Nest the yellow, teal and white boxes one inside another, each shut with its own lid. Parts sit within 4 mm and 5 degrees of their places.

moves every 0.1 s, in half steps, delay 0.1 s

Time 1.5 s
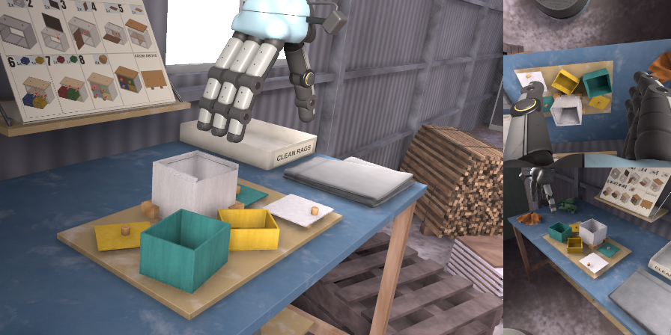C519 R510537417501600500429500430152t500408676i530590678m500590678r470590678e596391410

hold
R503506503500508500500t500503500i500497500m500497500r500497500
R509514506500518500500t500507500i500493500m500493500r500493500
R515528514500532500500t500510500i500490500m500490500r500490500
R520540519500548500500t500510500i500490500m500490500r500490500
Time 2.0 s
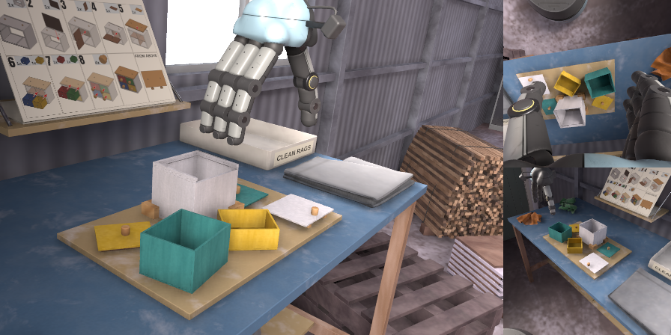C519 R511539418501600500421501439145t500414677i530583679m500583679r470583679e595391410

R522548521500558500500t500509499i500490499m500490499r500490499
R522550519500560500500t500508499i500496499m500496499r500496499
R518550518500562500500t500506500i500496500m500496500r500496500
R514550520500562502500t500498500
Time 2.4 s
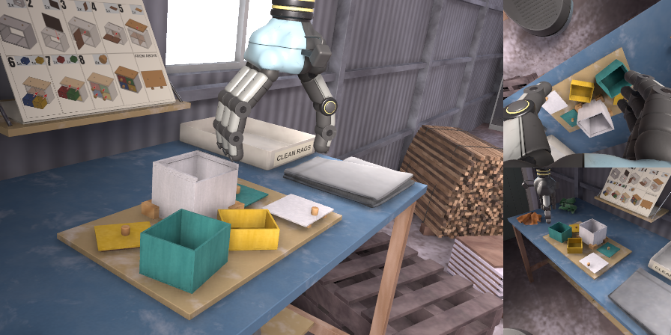C519 R515549423501600500403501477127t500424676i530574678m500574678r470574678e590393410

R512552519500562502500t500505502i500493501m500493501r500493501
R510550519500560500500t500499500i500498500m500498500r500498500
R506550518500562500500t500503500
R500550518500562500500t500506500i500498500m500498500r500498500
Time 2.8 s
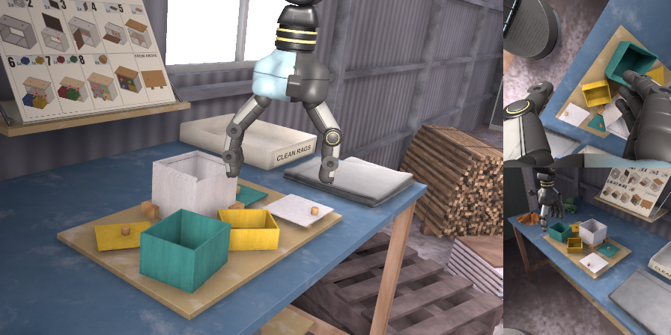C519 R517560426500600499402501521122t500425677i530571678m500571678r470571678e583397409

R498552518502562500500t500515501i500493501m500493501r500493501
R495550521502560500500t500499499i500501500m500501500r500501500
R493552521500560500500t500497499
R490550524500562502500
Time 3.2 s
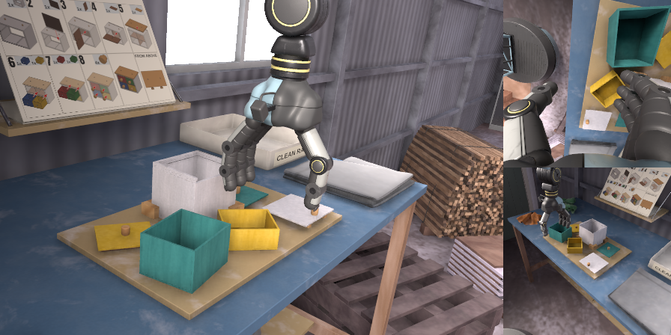C519 R516571431500600499421501561116t500430677i530569679m500569679r470569679e574404408

R488552528500562500500t500497499
R485550529502560500500
R485550531502558500500
R483546531502556502500
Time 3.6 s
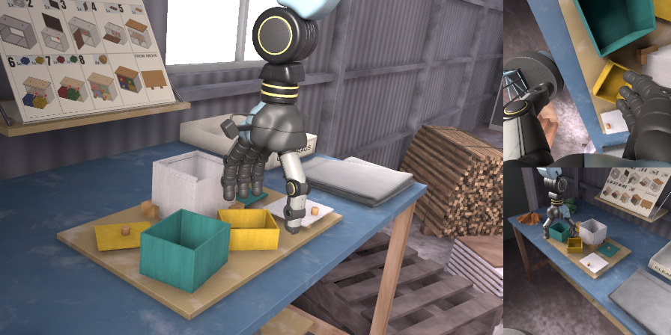C519 R513581436500600500454500589121t500427676i530571678m500571678r470571678e565412408

R488536526500546500500
R489526520500532500500
R495514511502518500500
R497506503
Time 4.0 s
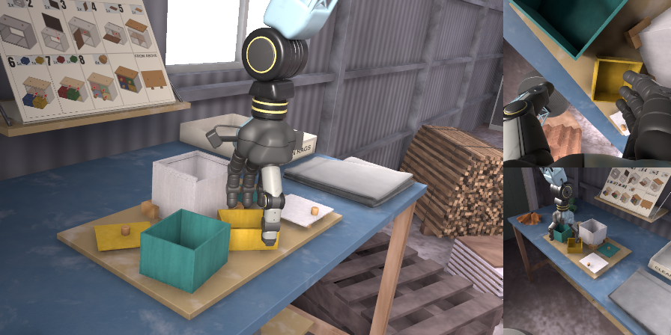C519 R511587441500600500478500598121t500427676i530571678m500571678r470571678e559418409

hold
hold
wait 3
R499510504
R499522506498500500500
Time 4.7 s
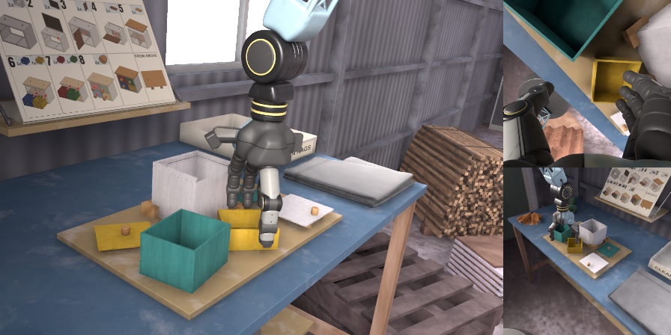C519 R511587441500600501478500598121t500427676i530571678m500571678r470571678e559418408

R499530506
R500530502
R500526500
R500526500
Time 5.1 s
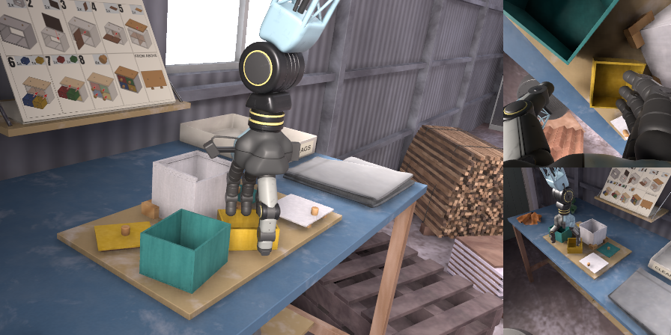C519 R511593442500600500478500598121t500427676i530571678m500571678r470571678e556423411

R502526500
R500522500
R500512500
hold
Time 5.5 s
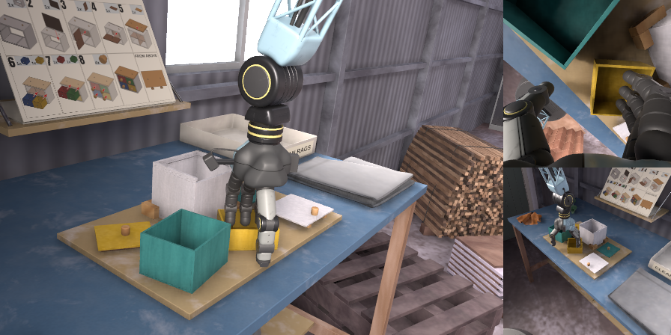C519 R511598442500600500478500598121t500427676i530571678m500571678r470571678e554426412

hold
hold
Ri500486502m500502501r500486502
Rm500504500
Ri500486501m500505500r500486501
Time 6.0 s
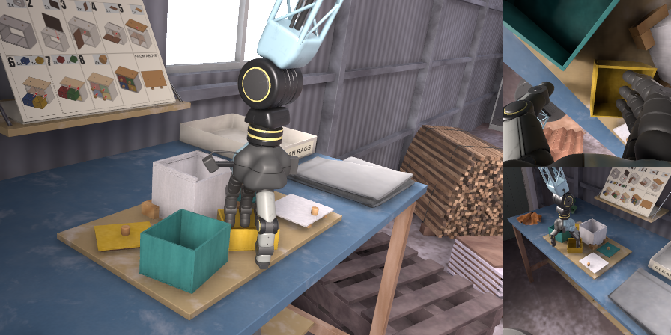C519 R511598442500600500478500598122t500427676i530565679m500573679r470565679e554426413

Ri500486501m500505500r500486501
Ri500486500m500505500r500486500
Ri500486500m500505500r500486500
Ri500487499m500505500r500487499
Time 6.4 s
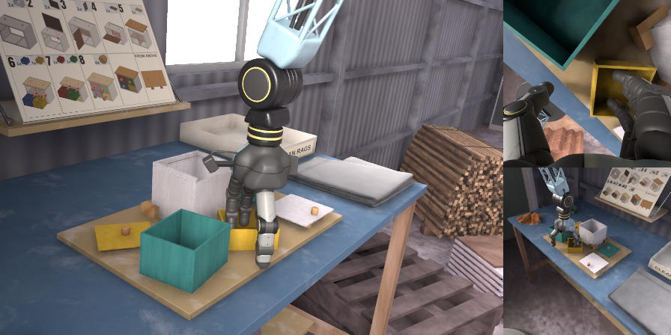C519 R511598442500600500478500598129t500426676i530548680m500579679r470548680e554426413

Ri500488499m500505499r500488499
Ri500489499m500505499r500489499
Ri500490499m500505499r500490499
Ri500490499r500490499
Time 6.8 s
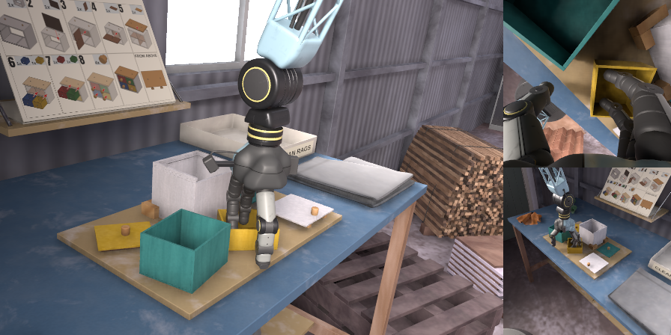C519 R511598442500600500478500598135t500426676i530534679m500585678r470534679e554426413

Ri500491499m500504499r500491499
Ri500491499m500504499r500491499
Rm500504499
Ri500492499r500492499
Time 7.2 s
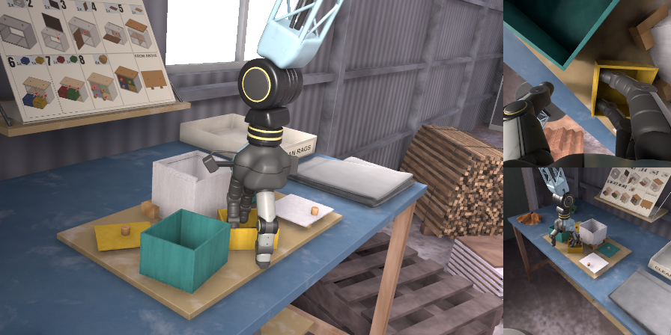C519 R511598442500600500479500598137t500426676i530524679m500587678r470524679e554426413

Ri500491499m500506498r500491499
Ri500491499m500507498r500491499
Ri500489497m500510496r500490497
Ri500488496m500513494r500489496
R500500498i500489496
R500484498
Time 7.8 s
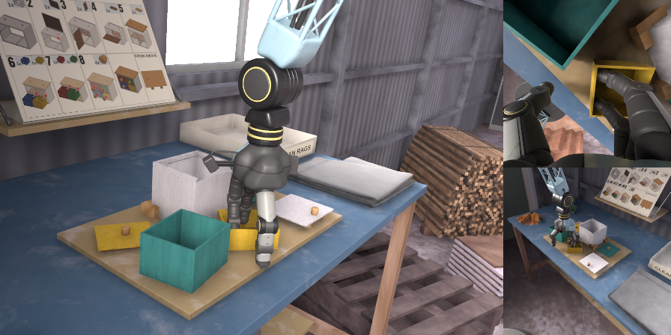C519 R511598442500600500479500598134t500426676i530520678m500584679r470520678e554425412

R500460500
R497428495500494500500
R494404488500488500500
R486398470500472500500
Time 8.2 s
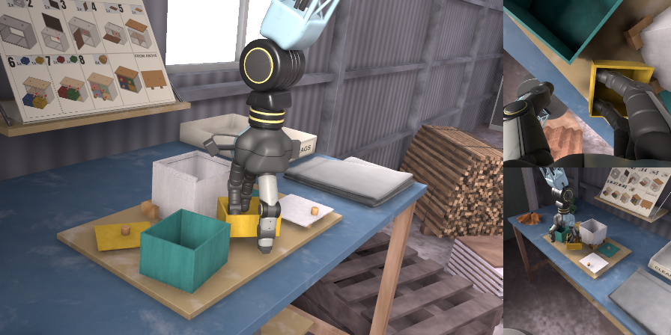C519 R510585441500600500475500597133t500426676i530519678m500583679r470519678e560417408

R477406456500458498500
R469434446502446498500
R464460443502440500500
R462484442500436500500
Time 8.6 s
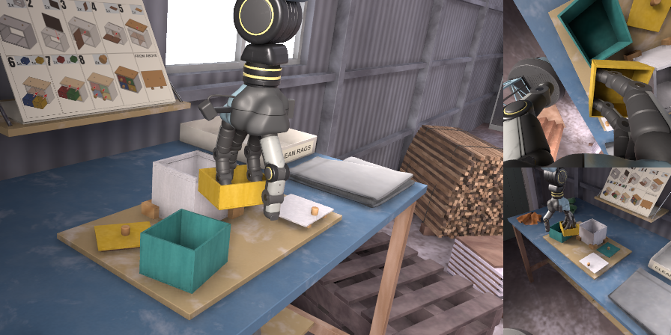C519 R505571430500600501443499582133t500426676i530519678m500583679r470519678e567408402

R461494446500436500500
R460510450500440500500
R461522456500446502500
R474532472500464502500
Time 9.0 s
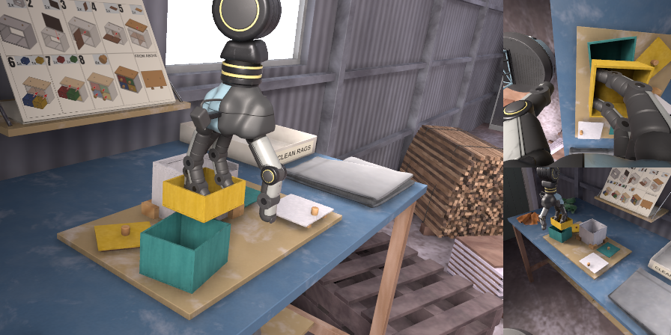C519 R496572420500600501414499551133t500426676i530519678m500583679r470519678e564410402

R487536487500482502500
R495524495500494500500
hold
R502500500
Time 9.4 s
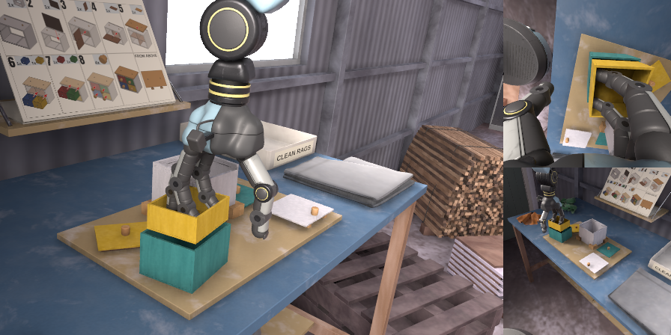C519 R494577418500600501410499543133t500426676i530519678m500583679r470519678e561414403

hold
R502500500500500502500
hold
hold
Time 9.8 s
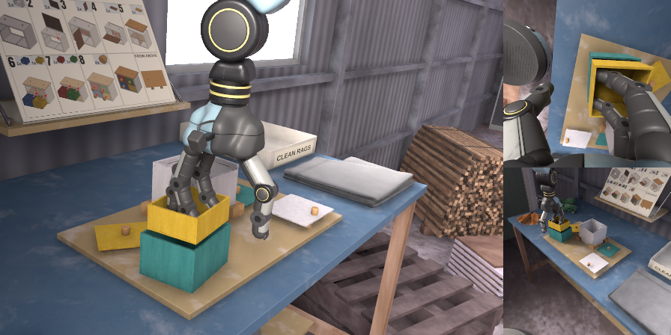C519 R495577418499600500410499543133t500426676i530519678m500583679r470519678e561414403

hold
R498500502
R498502502
R497504503502500502500
R499504504
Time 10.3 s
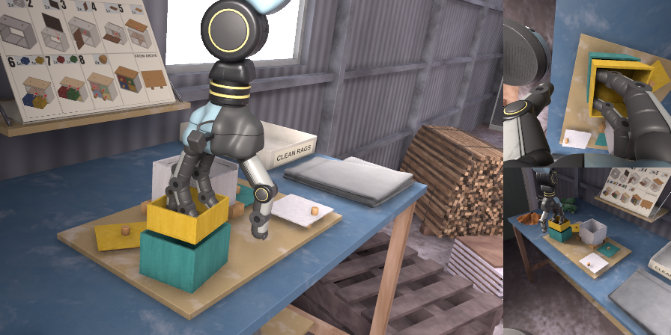C519 R494578418499600500410499543133t500426676i530519678m500583679r470519678e561414403

R500504502
R500506502
R500512502
R500520500
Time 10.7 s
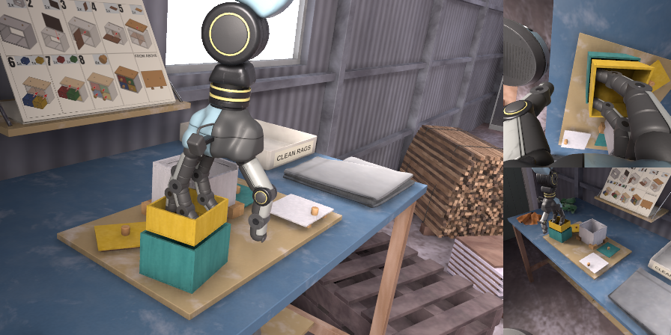C519 R494579419498600501410498543133t500426676i530519678m500583679r470519678e560415403

R500534500
R500546498
R502554498
R502556498500502502500
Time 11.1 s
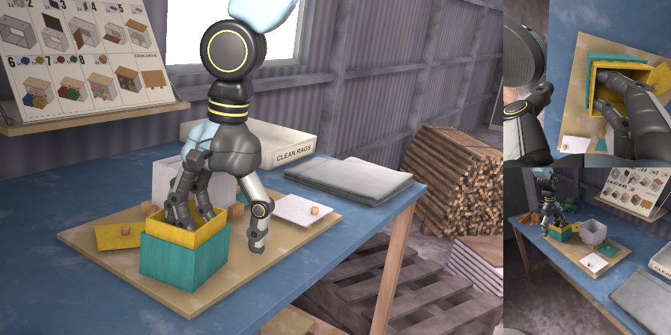C519 R494587419498600501410498543133t500426676i530519678m500583679r470519678e555421404

R502548500
R502538500
R500524500
R500516500
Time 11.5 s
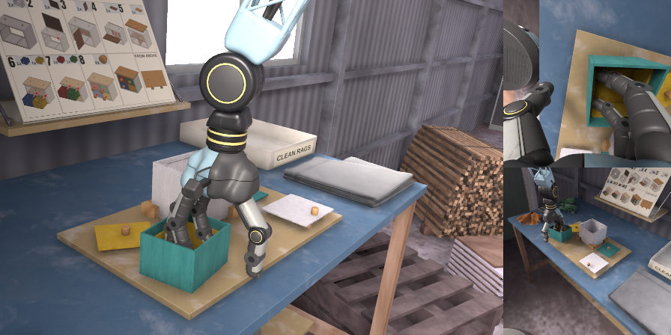C519 R494596419498600501410498544133t500426676i530519678m500583679r470519678e551426406

hold
R500502500
hold
hold
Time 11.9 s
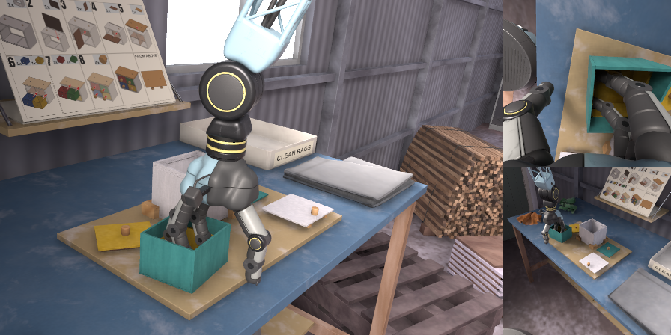C519 R494598419497600501410497544133t500426676i530519678m500583679r470519678e551427406

Ri500507500m500500499r500507500
Ri500506499m500496500r500506499
hold
Ri500507500m500496501r500507500
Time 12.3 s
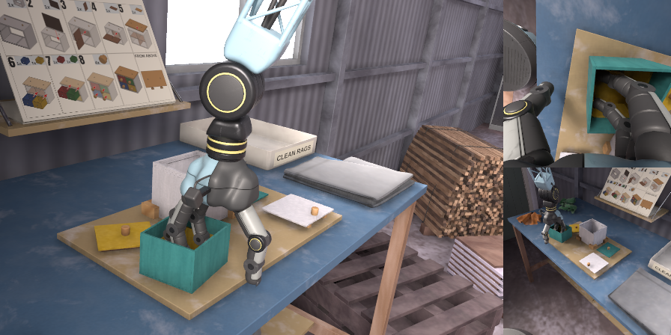C519 R494598419497600501410497544130t500426676i530524677m500580679r470524677e551427406

Ri500505501r500505501
Ri500503501r500503501
hold
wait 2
R500480500
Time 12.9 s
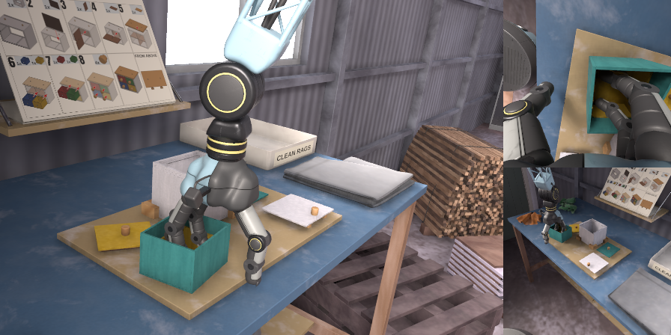C519 R494598419497600501410497544128t500426676i530529678m500578680r470528678e551427406

R500460500
R502436500
R502430500
R500438502
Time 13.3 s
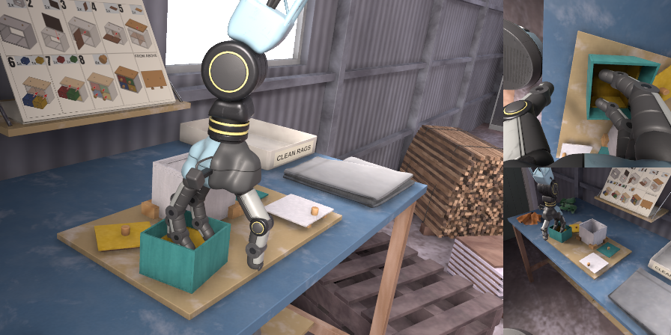C519 R494587419497600501410497544128t500426676i530528678m500578680r470528678e556419404

R500456500
R500478500
hold
hold
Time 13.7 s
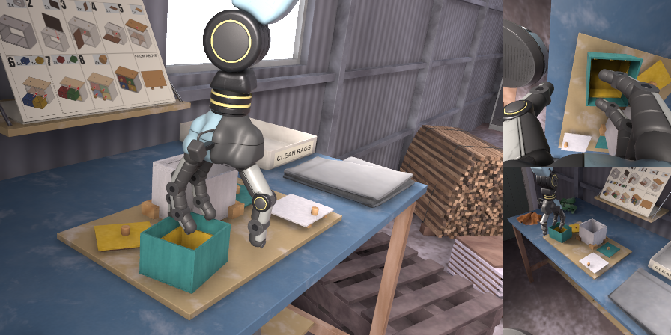C519 R494581419497600501410497544128t500426676i530528678m500578680r470528678e559416403

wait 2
Ri500501500r500501501
Rt500497501i500513503m500502500r500515504
Rt500491502i500545504m500506500r500544504
Rt500487502i500577491m500510499r500576490
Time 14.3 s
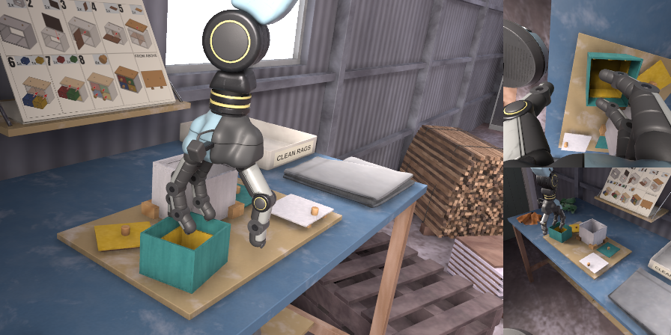C519 R494581419497600501410497544131t500425676i530535680m500579680r470536681e559416404

Rt500485500i500573482m500510499r500572482
Rt500492500m500506499r500547481
Rt500494498r500519489
Rt500495498i500514489r500513490
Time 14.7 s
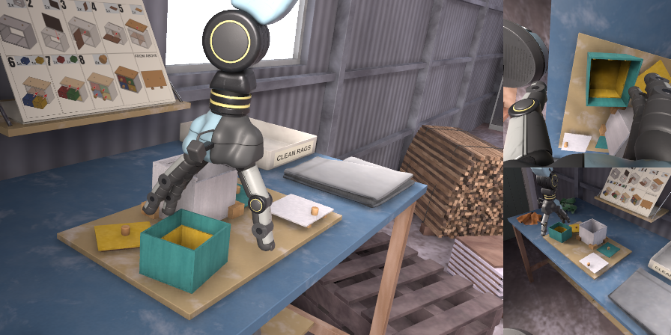C519 R494581419497600501410497544152t500411677i530613666m500590678r470613666e559416404

Rt500496499r500510491
R498498502t500500499m500499499
R483496511500498498500t500506500m500495500
R464494523500494498500t500510500m500492500
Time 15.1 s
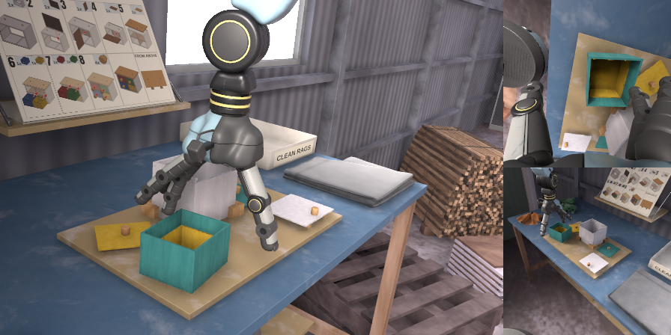C519 R494581419497600501410497544152t500408676i530624658m500589678r470623658e559416404

R440490540500492498500t500510500m500490500
R419486551500490500500t500510499m500490499r500501500
R407482557500490500500t500509499m500490499
R404486561498490498500t500507500m500490500
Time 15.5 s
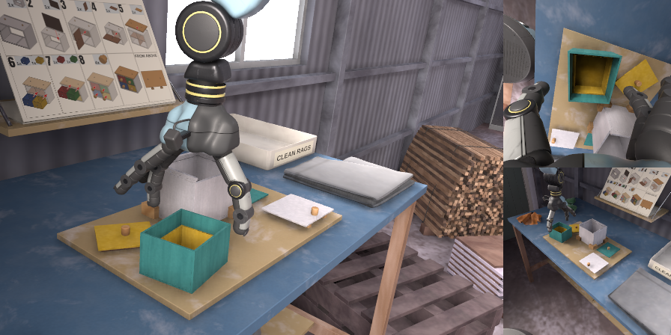C519 R480578427499600501408499538132t500421676i530624657m500576678r470626656e555423409

R405494559498488498500t500506500m500489500
R404508561500488500500t500506500m500489500
R414534554502490500500t500507500m500488500
R426558545502492500500t500508499m500489500
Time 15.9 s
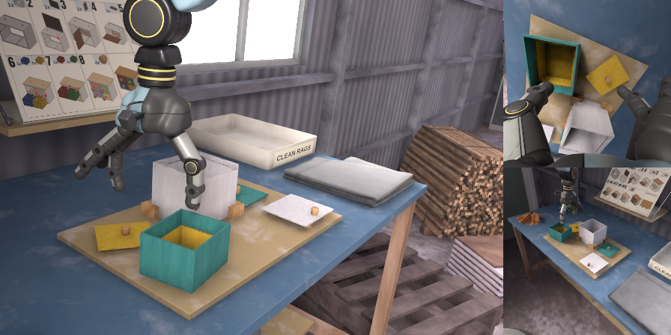C519 R461578439501600500405501531112t500428676i530624657m500564678r470625657e547439416

R450580530t500508499m500488500
R472586516500496502500t500508500m500488500
R490572506t500508500m500488495
R496550501t500509500m500488490
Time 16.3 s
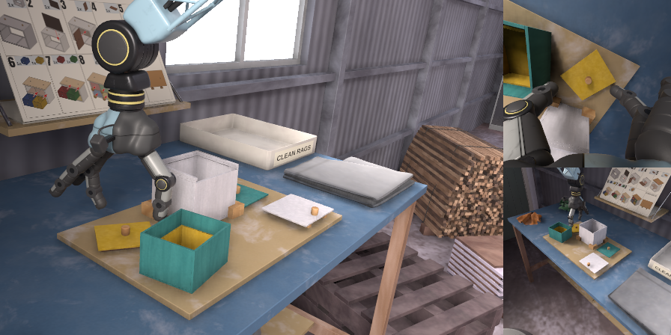C519 R452594445502600500404502527090t500437676i530624657m500550678r470625657e540457419

R500524500t500510500m500489486
Rt500510500m500490487
Rt500509499m500490492
Rt500510494m500490496
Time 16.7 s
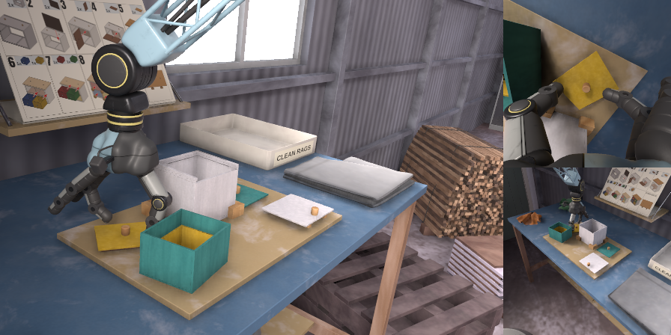C519 R452598445501600500404501527064t500447676i530624657m500534663r470625657e539458420

Rt500511488m500491498
Rt500511484m500494499
Rt500511487m500496500
Rt500510492m500498500
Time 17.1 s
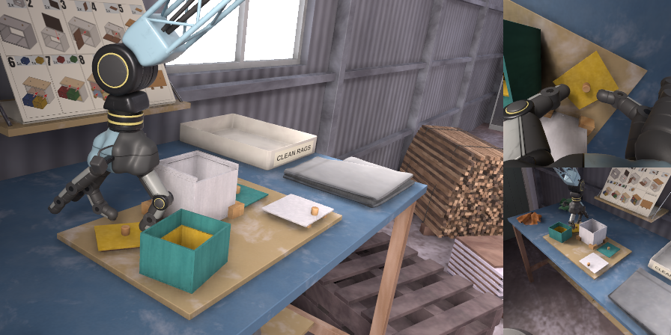C519 R452598445501600500404501527040t500461663i530624657m500525660r470625657e539458420

Rt500508497
Rt500506500
Rt500505501
R500502500t500503501
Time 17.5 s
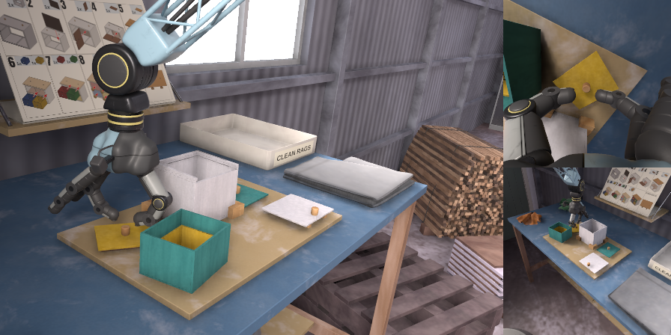C519 R452598445501600500404501527030t500470657i530624657m500524660r470625657e539458420

R500510498t500504499i500498502m500496498r500498501
R502518498t500501500i500501500m500499500r500499500
R502524500m500499500
R502524500t500501500m500502501r500502499
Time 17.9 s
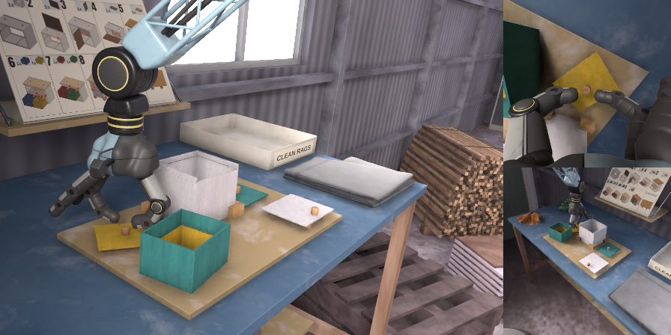C519 R452601445501600500404501527025t500473658i530625657m500522659r470623658e539460420

R500522500t500501500
R500518500
R500510500
hold
